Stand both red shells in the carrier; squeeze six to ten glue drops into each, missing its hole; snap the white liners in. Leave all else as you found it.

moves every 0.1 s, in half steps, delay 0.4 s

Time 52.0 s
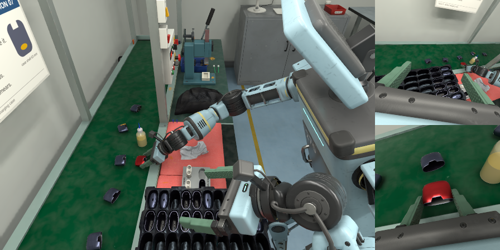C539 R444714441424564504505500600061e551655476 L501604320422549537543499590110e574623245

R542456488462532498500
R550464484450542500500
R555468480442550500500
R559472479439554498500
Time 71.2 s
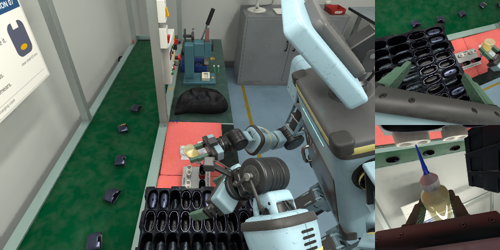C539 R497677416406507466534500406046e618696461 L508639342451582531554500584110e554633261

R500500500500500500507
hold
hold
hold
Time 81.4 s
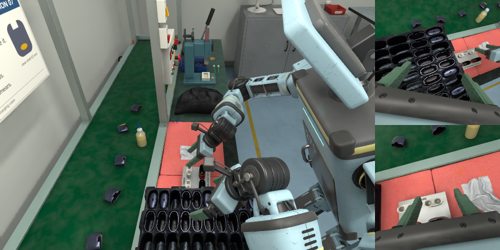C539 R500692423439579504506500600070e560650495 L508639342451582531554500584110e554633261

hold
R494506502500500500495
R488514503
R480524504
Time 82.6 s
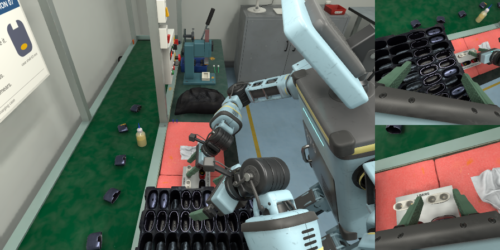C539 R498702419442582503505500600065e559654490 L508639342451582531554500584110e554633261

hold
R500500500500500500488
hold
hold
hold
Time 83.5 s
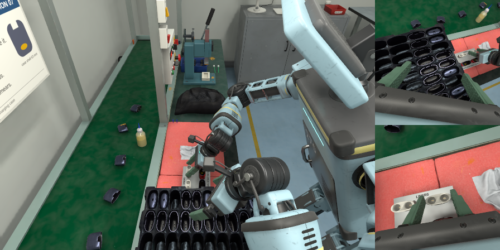C539 R497704419442582503505500600055e559655490 L508639342451582531554500584110e554633261

R508444500
R523454500
R541472499
R555488497
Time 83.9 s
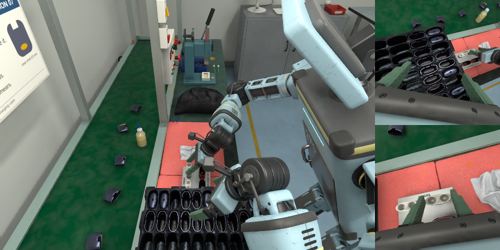C539 R497699419442582503505500600055e558652490 L508639342451582531554500584110e554633261

R553498496
R539502497
R522502498
hold
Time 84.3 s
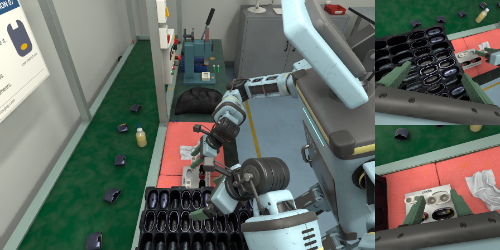C539 R504690419442582503505500600055e557649492 L508639342451582531554500584110e554633261

R502500499
hold
hold
R500504500
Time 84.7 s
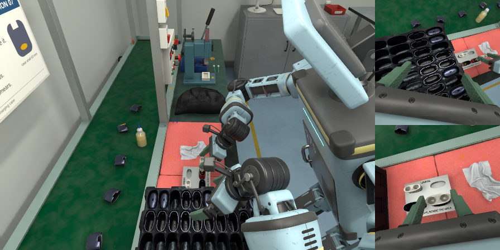C539 R511690419442582503505500600055e559651493 L508639342451582531554500584110e554633261

R500512500
R500522500
R502530499
R502534499
R500536500
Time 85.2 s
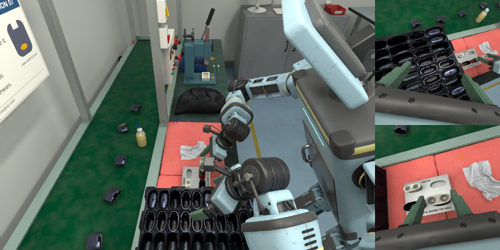C539 R511691419442582503505500600055e559651493 L508639342451582531554500584110e554633261

R500528500
R502520499
hold
hold
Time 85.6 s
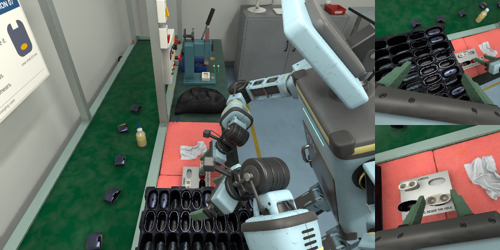C539 R512698419442582503505500600055e560653493 L508639342451582531554500584110e554633261

hold
R498500501500498500506
hold
hold
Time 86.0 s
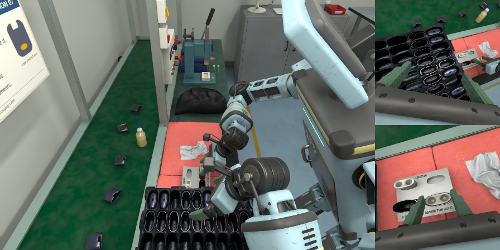C539 R512701419442582503505500600055e561655493 L508639342451582531554500584110e554633261

hold
R500498500
R500492500
R500488500
R500488500
R500492500
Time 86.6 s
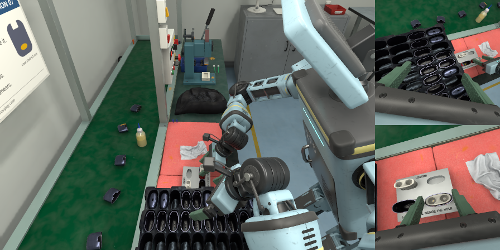C539 R511701419442582502504500600061e562655493 L508639342451582531554500584110e554633261

hold
hold
R502500499500502500477
hold
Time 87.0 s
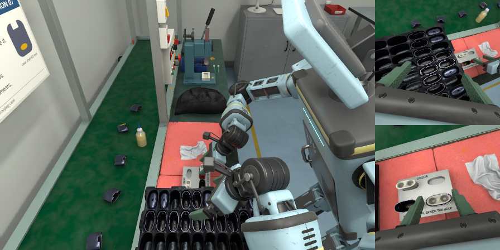C539 R511699419442582502504500600061e561654493 L508639342451582531554500584110e554633261

R500500500
hold
R500502500
R500506500
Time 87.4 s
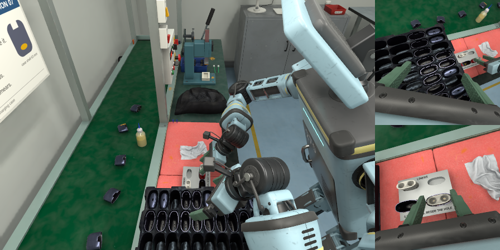C539 R512699419442582503505500600047e561654493 L508639342451582531554500584110e554633261

R500512500
R500516500
R500516500
R500520500
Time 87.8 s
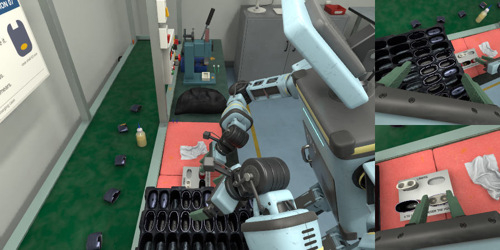C539 R512699419442582503505500600038e561654493 L508639342451582531554500584110e554633261

R501526502
R501528502
R501532502501498496500
hold
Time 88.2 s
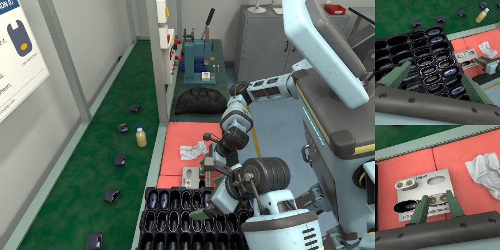C539 R512701419442581503505500600038e562655493 L508638342451582531554500584110e554632261

hold
R500522500
R500510500
R499490496
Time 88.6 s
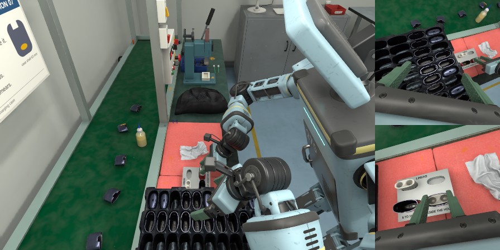C539 R512701419441580503504500600038e562655493 L508639342451582531554500584110e554633261

R495468489499500496532
R485454469
R479460448500500500500
R473478433
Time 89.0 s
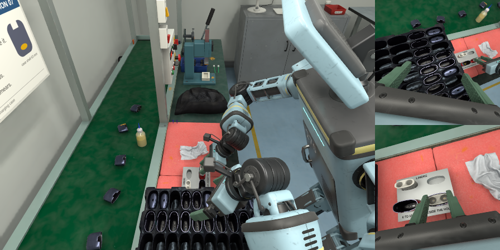C539 R512701419442581503504500600038e562655493 L508639341451582531554500584110e554633261

R471496427
R475504441
R483508463
R493506483
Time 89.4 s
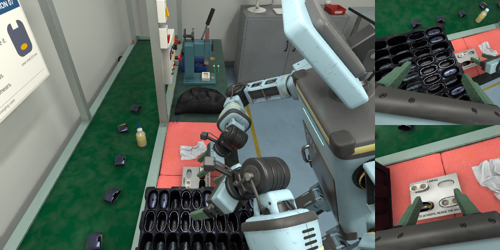C539 R508693410442582503504500600070e556654487 L508638342451582531554500584110e554633261

hold
hold
R494508500499498498495
R488516501
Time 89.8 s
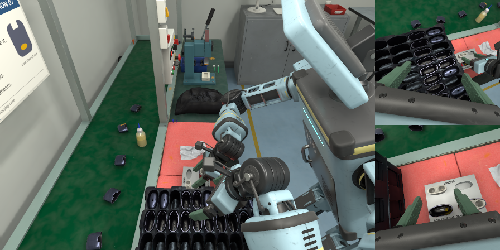C539 R504694399443582503505500600070e550655474 L508639341451582531554500584110e554632261

R480524502500500500500
R473530501
R475532501
R482532501
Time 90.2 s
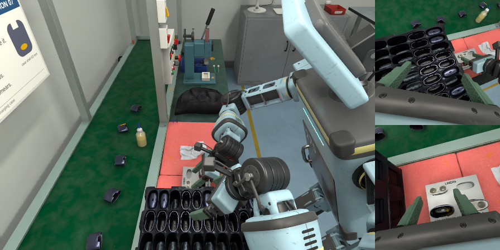C539 R503695399443582502504500600065e550655474 L508639342451582531554500584110e554632261

R490524501
R494516500
hold
hold
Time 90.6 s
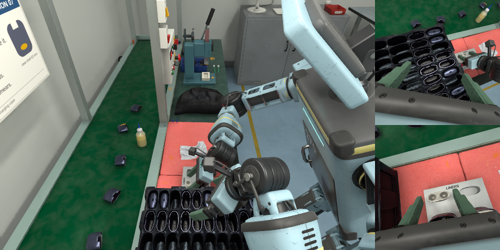C539 R498702399443582503504500600065e550656473 L508639342451582531554500584110e554633261

hold
R501500502500500500488
hold
hold
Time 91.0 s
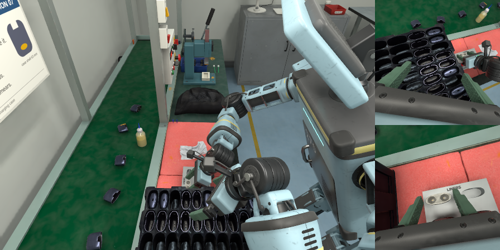C539 R496704399443582502504500600065e551657472 L508639342451582531554500584110e554633261

hold
R500496500
R500484500500500500497
R500466500
R499448498
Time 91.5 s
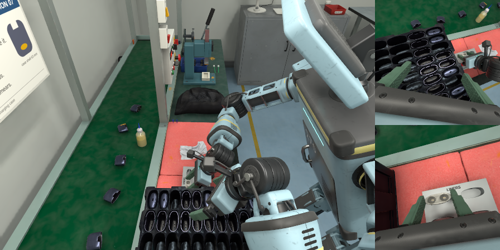C539 R496704399443582502504500600055e551657473 L508639342451582531554500584110e554633261

R508442498
R522452498
R539470499
R553486497
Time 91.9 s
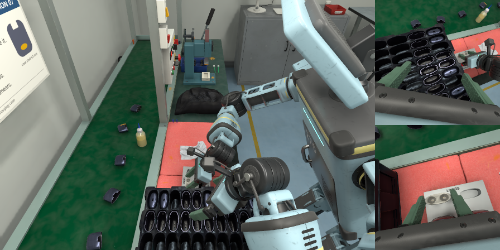C539 R496699399443582502504500600055e550656473 L508639342451582531554500584110e554633261

R553498497
R541502499
R525502499
hold
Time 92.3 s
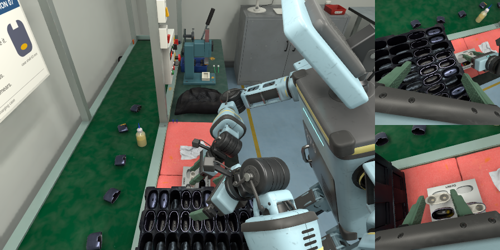C539 R503690399443582502504500600055e548653474 L508639342451582531554500584110e554633261

hold
hold
R499506498499500498500
R499512498
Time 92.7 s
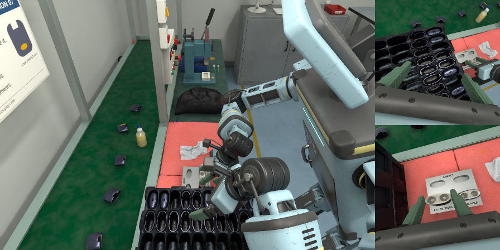C539 R511690399443582502504500600055e550655475 L508639342451582531554500584110e554633261

R502522499
R502530499
R500534500
R500534500
R500528500
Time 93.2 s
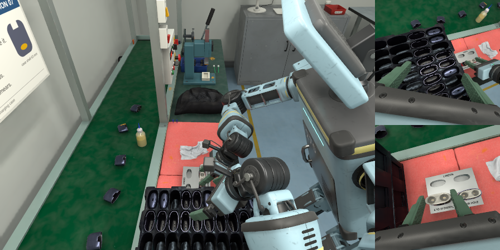C539 R510692399443582502504500600055e550655474 L508639342451582531554500584110e554633261

R500518500
R500510500
hold
hold
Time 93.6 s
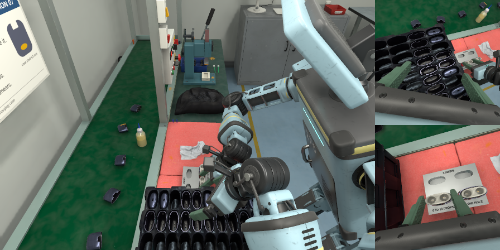C539 R511699398443582502504500600055e552658474 L508639342451582531554500584110e554633261

hold
R500500500500500500506
hold
hold
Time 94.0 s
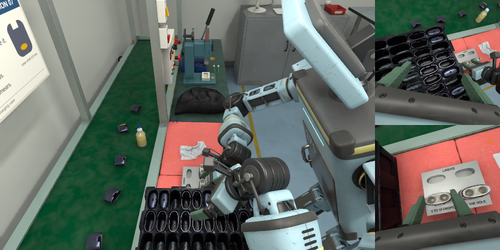C539 R511701398443582502504500600055e553659474 L508639342451582531554500584110e554633261

hold
R500496500
R500492500
R500490500
R500488500
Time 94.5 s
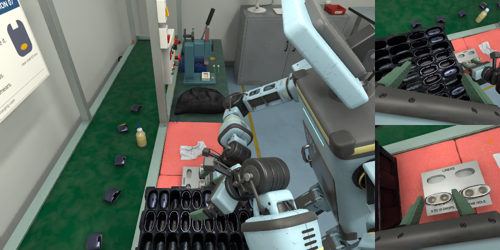C539 R511701399443582502504500600061e553659474 L508639342451582531554500584110e554633261

R500490500
hold
hold
R500500500500500500477
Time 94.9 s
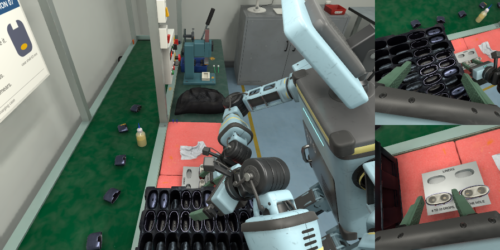C539 R511700398443582502504500600061e552658474 L508639342451582531554500584110e554633261

hold
hold
hold
hold
R500506500
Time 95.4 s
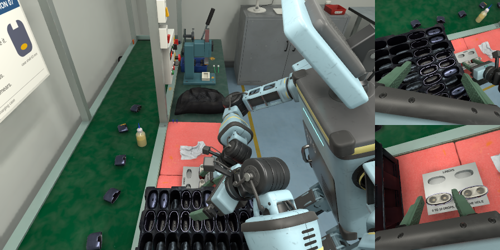C539 R511699399443582502504500600060e552658474 L508639342451582531554500584110e554633261

R500512500
R500516500
R500516500
R500522500
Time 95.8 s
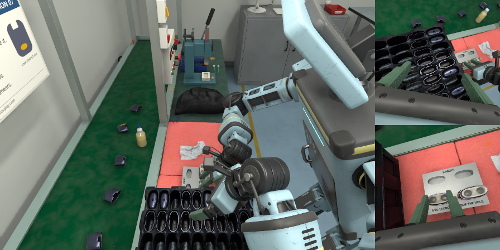C539 R511699398443582502504500600038e552658474 L508639342451582531554500584110e554633261

R500526500
R502528499
R500532500
hold
